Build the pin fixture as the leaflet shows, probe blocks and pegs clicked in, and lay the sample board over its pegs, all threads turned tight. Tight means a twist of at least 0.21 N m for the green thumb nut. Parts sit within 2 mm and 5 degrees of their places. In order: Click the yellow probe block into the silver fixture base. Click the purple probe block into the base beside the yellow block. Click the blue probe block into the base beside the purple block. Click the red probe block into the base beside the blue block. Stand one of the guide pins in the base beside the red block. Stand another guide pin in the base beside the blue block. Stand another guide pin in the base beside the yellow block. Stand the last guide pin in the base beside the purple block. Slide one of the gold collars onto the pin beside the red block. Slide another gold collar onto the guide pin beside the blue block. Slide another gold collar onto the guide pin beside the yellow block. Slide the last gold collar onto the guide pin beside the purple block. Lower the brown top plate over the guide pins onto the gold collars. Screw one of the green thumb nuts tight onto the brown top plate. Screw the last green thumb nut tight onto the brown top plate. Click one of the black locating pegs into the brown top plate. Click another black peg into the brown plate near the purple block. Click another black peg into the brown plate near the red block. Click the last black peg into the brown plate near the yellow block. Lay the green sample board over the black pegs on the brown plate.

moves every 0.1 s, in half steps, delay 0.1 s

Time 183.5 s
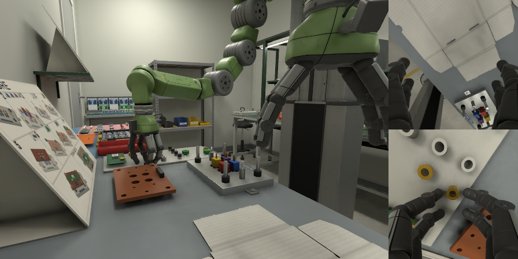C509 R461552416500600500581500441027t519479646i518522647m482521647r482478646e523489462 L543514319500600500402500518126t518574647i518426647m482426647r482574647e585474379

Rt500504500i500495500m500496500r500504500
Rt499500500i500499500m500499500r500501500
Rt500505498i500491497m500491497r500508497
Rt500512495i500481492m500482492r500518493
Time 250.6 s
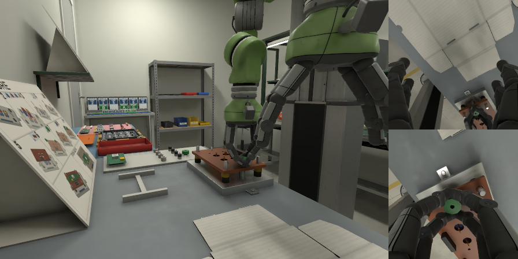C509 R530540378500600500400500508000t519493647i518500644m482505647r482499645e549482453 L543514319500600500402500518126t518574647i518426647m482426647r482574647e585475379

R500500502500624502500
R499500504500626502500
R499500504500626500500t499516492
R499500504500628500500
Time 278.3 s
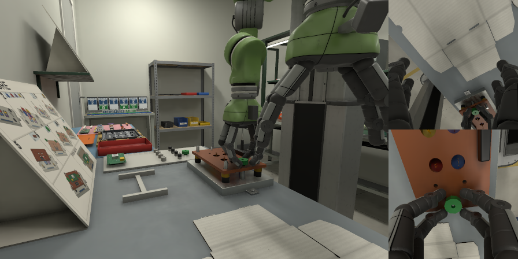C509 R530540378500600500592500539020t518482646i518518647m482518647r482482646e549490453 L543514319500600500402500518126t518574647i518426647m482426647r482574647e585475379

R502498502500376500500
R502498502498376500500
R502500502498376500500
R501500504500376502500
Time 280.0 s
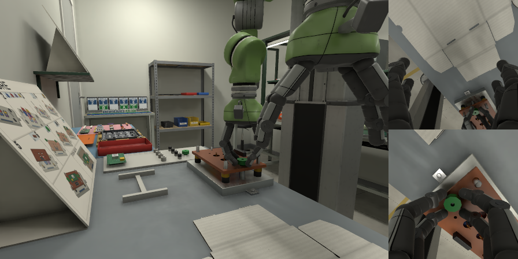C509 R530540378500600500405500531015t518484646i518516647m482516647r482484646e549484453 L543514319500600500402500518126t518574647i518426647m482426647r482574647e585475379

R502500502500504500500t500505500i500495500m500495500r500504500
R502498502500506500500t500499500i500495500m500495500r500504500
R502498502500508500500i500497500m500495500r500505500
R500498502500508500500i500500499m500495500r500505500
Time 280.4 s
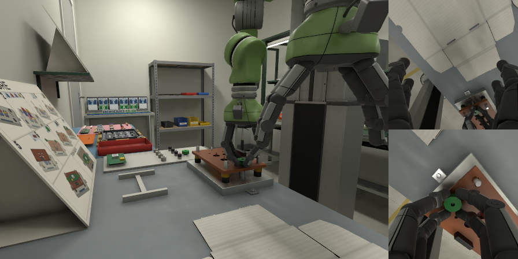C509 R531540378500600500406500534007t518488647i518511647m482510647r482489646e549484453 L543514319500600500402500518126t518574647i518426647m482426647r482574647e585475379

R502500502500512500500m500495500r500505500
R502500502500518500500t500501500i500498500m500499500r500503500
R502498502500532500500t500505498i500492498m500494497r500506497
R500498502500550500500t500507497i500489496m500491495r500508495
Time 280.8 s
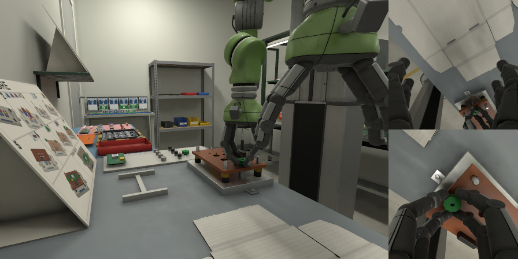C509 R531540379500600500409500542009t518486647i518511646m482506647r482492647e549484453 L543514319500600500402500518126t518574647i518426647m482426647r482574647e585475379

R500498502500578502500r500508496
R501498504500604500500t500507498i500491496m500490496r500509496
R503496503498618500500t500506498i500491496m500488494r500511495
R502496502500620500500t500507497i500490495m500486493r500513494
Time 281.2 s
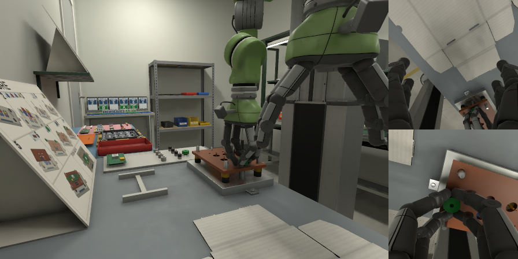C509 R530540379500600500443500582000t518490645i518505645m482505646r482493646e549485453 L543514319500600500402500518126t518574647i518426647m482426647r482574647e585475379

R502498502500620500500t500508496i500488494m500484492r500515493
R502496502500620500500t500509496i500487493m500483491r500517492
R500496502500620500500t500510496i500486492m500484491r500516491
R498496502500620500500i500487493
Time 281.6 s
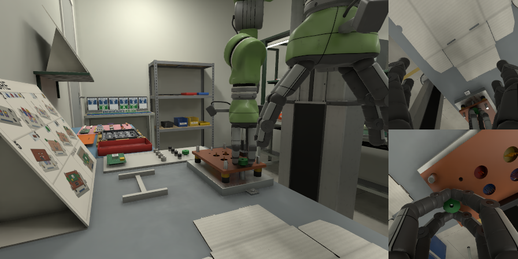C509 R531540379501600500524500597000t519492644i518501644m482502645r482496645e549488453 L543514319500600500402500518126t518574647i518426647m482426647r482574647e585475379

R498496502500620500500i500487493m500484491r500516491
R497496503500620500500m500483491
R497496503500620500500i500486493r500516492
R497496505500620500500
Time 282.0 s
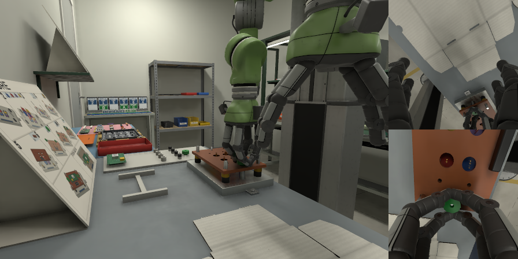C509 R531540378501600499589500546000t519494644i518501644m482502645r482497645e549490453 L543514318500600500402500518126t518574647i518426647m482426647r482574647e585475379

R497496505500622500500
R499496506500622500500t499509496m500481490r500516492
R499496506502620500500i500485492
R498498508502620500500m500479489r500516491
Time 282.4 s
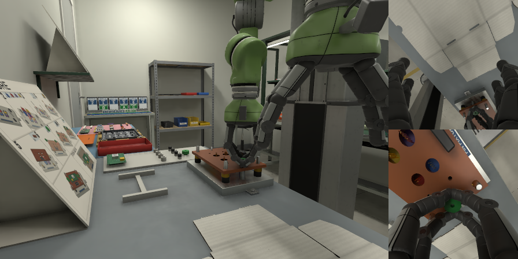C509 R531540378500600499593500463000t519494645i518501645m482504646r482498645e549492453 L543514318500600500402500518126t518574647i518426647m482426647r482574647e585475379

R498498508500620500500t499510496
R500498508500620500500t499510495i500484491m500478488r500516491
R501498506500620498500m500477488
R501498506500620498500r500517491
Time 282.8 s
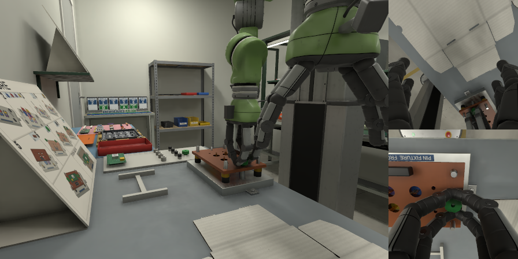C509 R531540378499600499533500406000t519495645i518502645m482505647r482498645e549493452 L543514318500600500402500518126t518574647i518426647m482426647r482574647e585475379

R501498506500622500500
R501498506500614500500
R501498506500572500500m500478488
R501498506500530500500m500476487
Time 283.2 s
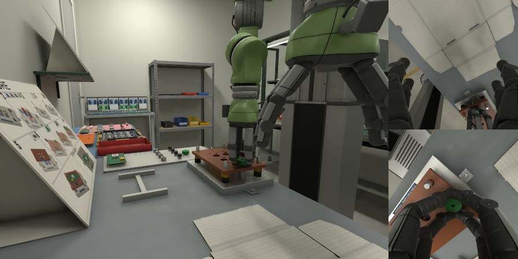C509 R531540378499600500452499412000t519494645i518502645m482506648r482499645e549494452 L543514319500600500402500518126t518574647i518426647m482426647r482574647e585475379

hold
Rm500477488
R501498506500498498500m500478488r500516491
R500498508500494498500t500504497i500493495m500487492r500506495
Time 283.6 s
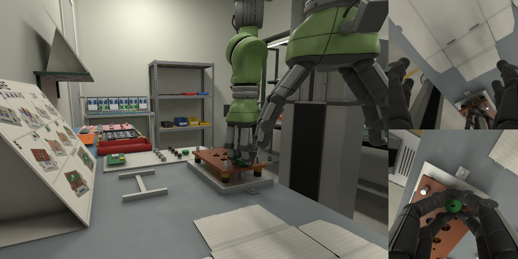C509 R531540378499600500441499420000t519494645i518502645m482506648r482499645e549494452 L543514319500600500402500518126t518574647i518426647m482426647r482574647e585475379

R500498508500488500500t500491500i500510500m500504497r500489500
R500496508500470500500t499482502i500522502m500517499r500477502
R500490508500450500500t499481502i500524502m500519500r500475503
R499486504500420500500i500523502m500517501r500478502
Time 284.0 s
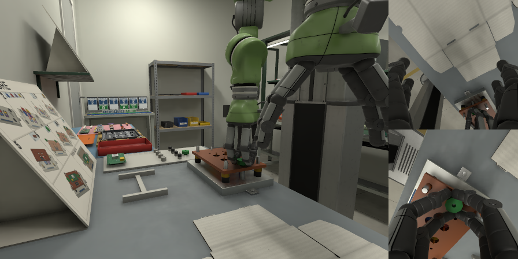C509 R531540379500600500449500414006t519486645i518508645m482511646r482492645e549494452 L543514318500600500402500518126t518574647i518426647m482426647r482574647e585475379

R500488502500396500500t500496500i500512500m500507500r500492500
R500492500500384500500i500502500m500502500r500499500
R502496502500384502500i500497500
R502498502500384502500m500499500
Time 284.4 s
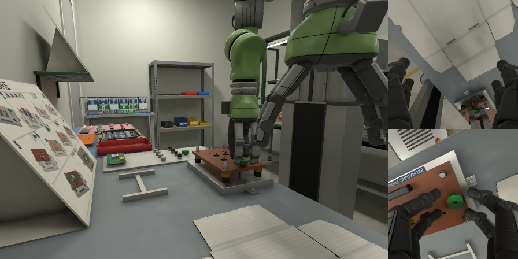C509 R530538379500600499513499401038t518474646i518529647m482526647r482473647e549492452 L543514319500600500402500518126t518574647i518426647m482426647r482574647e585475379

R502498502500384502500
R500498500500384500500
R500500498500382500500
R501500494500382500500
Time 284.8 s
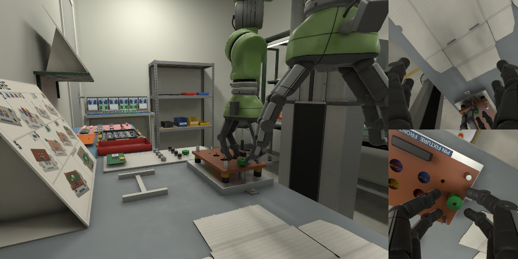C509 R531538379500600499582500443035t518475646i518525647m482525647r482475647e549491452 L543514319500600500402500518126t518574647i518426647m482426647r482574647e585475379

R504504491500384502500
R510506492500384502500
R513506495500386502500
R515506499500400500500
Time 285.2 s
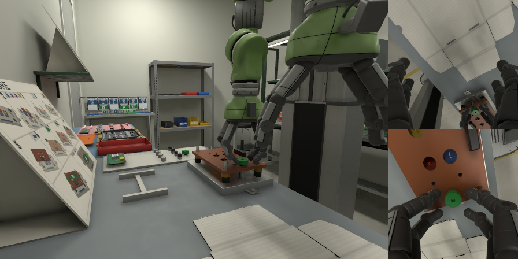C509 R531539376500600499595500532035t518475646i518525647m482525647r482475647e549489451 L543514319500600500402500518126t518574647i518426647m482426647r482574647e585475379

R514506501500418500500
R510502502500436500500
R507502504498452500500
R505500503498474500500
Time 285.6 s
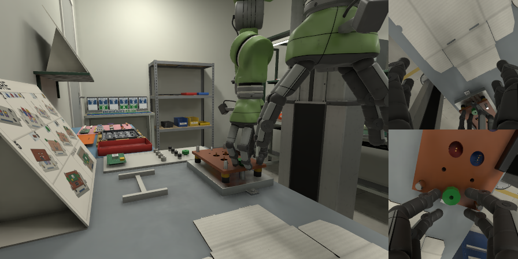C509 R534540376500600500567500575035t518475646i518525647m482525647r482475647e550488451 L543514319500600500402500518126t518574647i518426647m482426647r482574647e585475379

hold
hold
Rm500501500
hold
Rm500502500
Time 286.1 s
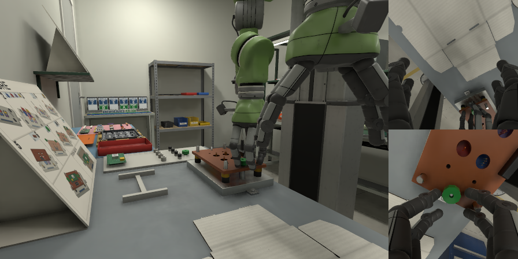C509 R534540376501600499558500582035t518475646i518525647m482524646r482475647e550488451 L543514319500600500402500518126t518574647i518426647m482426647r482574647e585475379

Rt500504500i500495500m500496500r500505500
hold
Rt500504500i500495500r500505500
Rt500501500i500495500m500496500r500505500
Rt500499500i500495500m500496500r500505500
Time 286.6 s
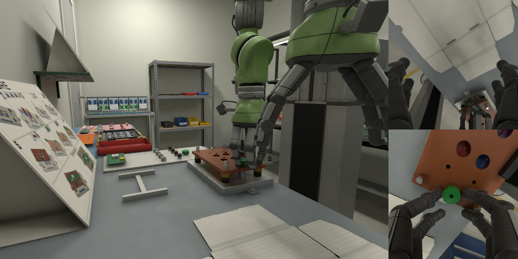C509 R534540376500600499558500582027t518478646i518521647m482521646r482479647e550488451 L543514319500600500402500518126t518574647i518426647m482426647r482574647e585475379

Ri500495500m500496500r500505500
Ri500499500m500496500r500506500
Rm500496500r500505500
R500498500m500496500r500506499
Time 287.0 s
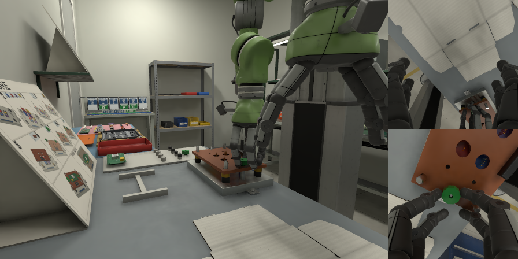C509 R534540376500600499558500582025t518477647i518518647m482516646r482485647e550488452 L543514319500600500402500518126t518574647i518426647m482426647r482574647e585475379

Rm500496500r500506499
Rm500496500r500505500
R502500502i500499499m500496500r500504500
Rm500496500r500504500
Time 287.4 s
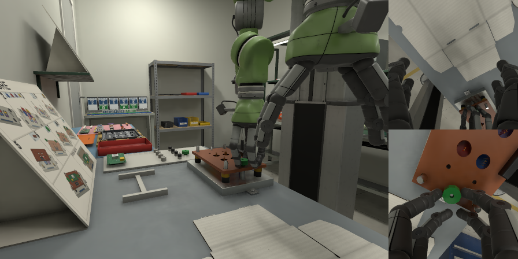C509 R534540376500600499558500582026t518477646i518519647m482512646r482492646e550488451 L543514319500600500402500518126t518574647i518426647m482426647r482574647e585475379

Rm500496500
Rm500495500
Rt500501500m500499500
Rt500514495i500480492m500481490r500520489
Rt500527488i500463479m500465475r500536474
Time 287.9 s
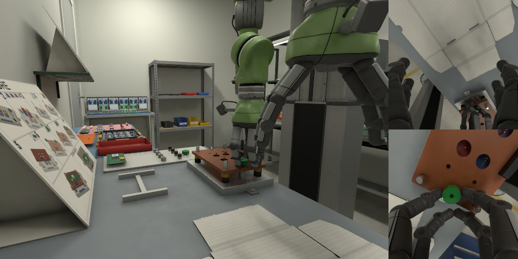C509 R534540376500600499558500582026t518477646i518519646m482508647r482494647e550488451 L543514319500600500402500518126t518574647i518426647m482426647r482574647e585475379

Rt500534481i500454467m500456462r500544461
Ri500455468m500457464r500542463
R500496500500508500500i500455468r500543463
R498496500500522500500r500542464
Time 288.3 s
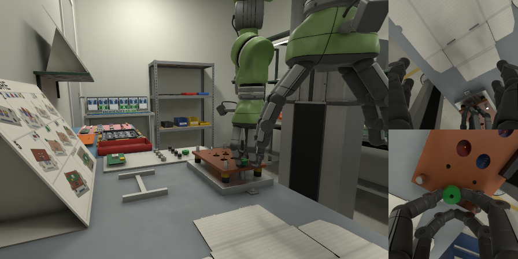C509 R534540376501600499558500582019t518481645i518516645m482506645r482497645e550488451 L543514319500600500402500518126t518574647i518426647m482426647r482574647e585475379

R498496500500532502500
R498496498500538502500
R498496498500538500500
R496496499500538500500
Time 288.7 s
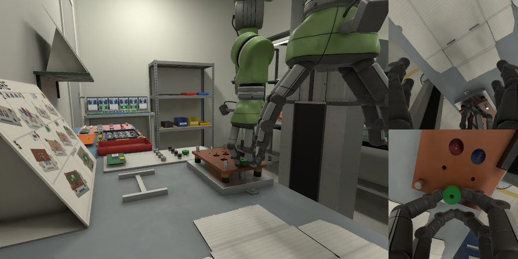C509 R534540375500600499573500568019t518481645i518516645m482506645r482497645e550489451 L543514319500600500402500518126t518574647i518426647m482426647r482574647e585475379

R496496499500538500500
R496496499500538500500
R498496500500538500500
R496496499500538502500
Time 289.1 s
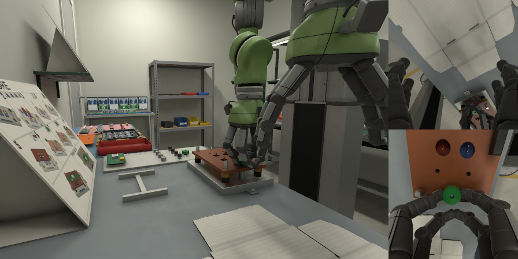C509 R533540375500600500589500547019t518481645i518516645m482506645r482497645e549489450 L543514319500600500402500518126t518574647i518426647m482426647r482574647e585475379

R496496499500538502500
R496496501500538500500
R496496501500538500500
R496496501500540500500
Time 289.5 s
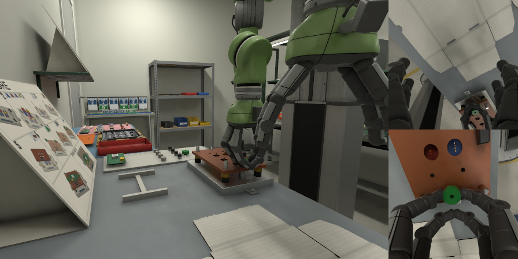C509 R532540374500600499598500521019t517481645i518516645m482506645r482497645e549489449 L543514319500600500402500518126t518574647i518426647m482426647r482574647e585475379

R496496501500540500500
R496496501500538500500
R498496502500530502500
hold
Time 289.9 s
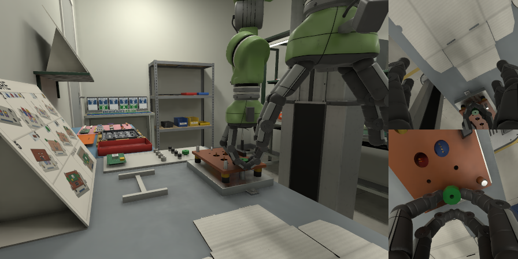C509 R531540374500600499600500492019t517481645i518516645m482506645r482497645e548489449 L543514319500600500402500518126t518574647i518426647m482426647r482574647e585475379

R502496502500506500500
hold
hold
hold
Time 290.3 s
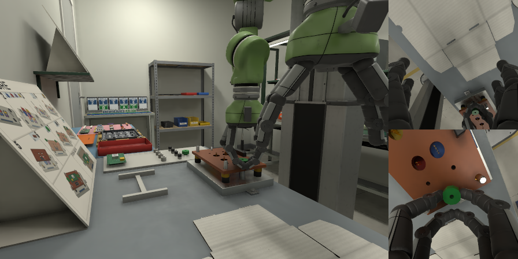C509 R531540374500600499599500488019t517481645i518516645m482506645r482497645e548489449 L543514319500600500402500518126t518574647i518426647m482426647r482574647e585475379

R500496502500516500500i499455468
R498496502500526500500i499455468
R498496502500522500500i499455468
Ri498455468
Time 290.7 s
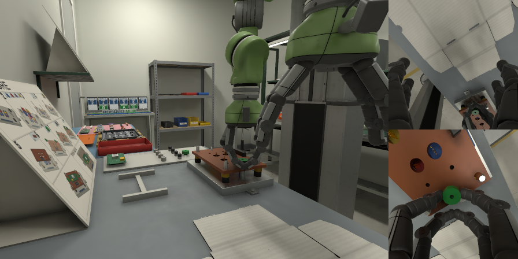C509 R530540374500600499598500480019t517481645i518516645m482506645r482497645e548489449 L543514319500600500402500518126t518574647i518426647m482426647r482574647e585475379

Ri498455468
Ri498455468
Rt502525488i498463478m500465475r500534475
R502496502500504500500t501509497i499486495m500486494r500513494
R502496502500506500500t500499500i500500501m500500501r500500501
R502496502500504500500t500499500i500501500m500501500r500499500
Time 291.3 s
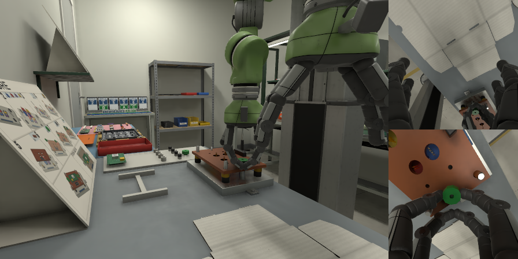C509 R530540374500600499597500476020t517480645i518516646m482506646r482497645e548489449 L543514319500600500402500518126t518574647i518426647m482426647r482574647e585475379

Rt500499499i500502499m500501499r500499499
Rt500499499i500502499m500501498r500499498
Rt500495500i500505500m500506500r500494500
Rt501492501i500506501m500513501r500487501
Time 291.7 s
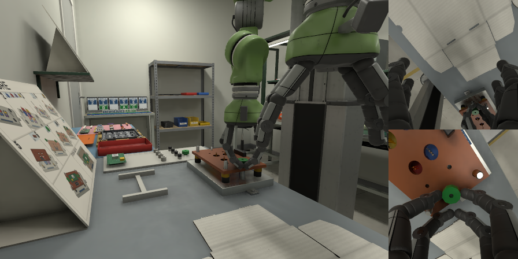C509 R530540374500600499597500475026t517477645i518519646m482509645r482494645e548489449 L543514319500600500402500518126t518574647i518426647m482426647r482574647e585475379

Rt501494501m500514501r500483501
Rt501499501
R500494502t501502500
R502478502t501504500
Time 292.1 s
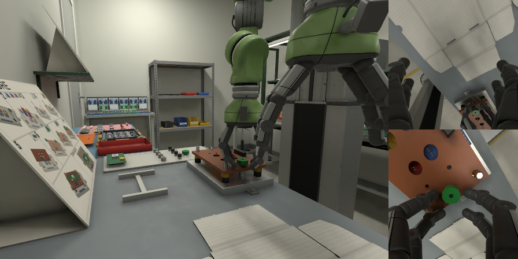C509 R530540374500600499597500475037t518471646i518524646m482523646r482478646e548489449 L543514319500600500402500518126t518574647i518426647m482426647r482574647e585475379

R499460506t500504500m500501500
R490454526m500501500
R477460546500496500500
R474478554500468500500
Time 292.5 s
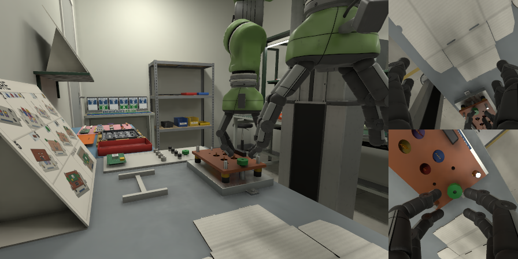C509 R528532377500600499597500475033t518475646i518524647m482524647r482476646e548488449 L543514319500600500402500518126t518574647i518426647m482426647r482574647e585475379

R474494552502438500500
R469504563502420500500
R461508575502416500500
R454510586502414500500
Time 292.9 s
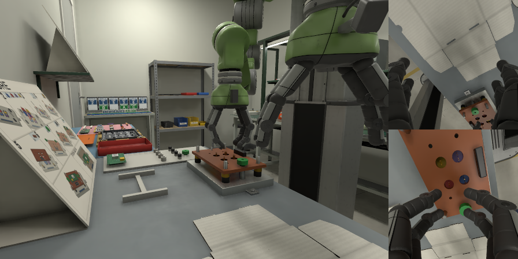C509 R522531389500600499598500518032t518476646i518524647m482524647r482476646e547489458 L543514319500600500402500518126t518574647i518426647m482426647r482574647e585475379

R452512594502414502500
R450512595502416502500
R450512595502416502500
R450512593502416500500
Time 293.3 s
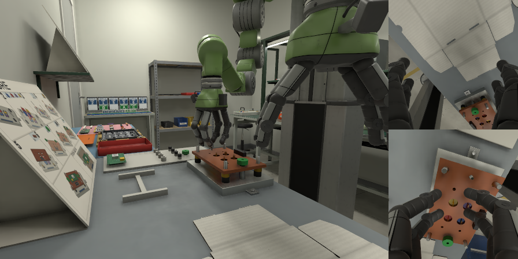C509 R512534407500600499571501571032t518476646i518524647m482524647r482476646e549489471 L543514319500600500402500518126t518574647i518426647m482426647r482574647e585475379

R450512593502414500500
R450512593502414502500
R453512592502416502500
R460512579502416502500
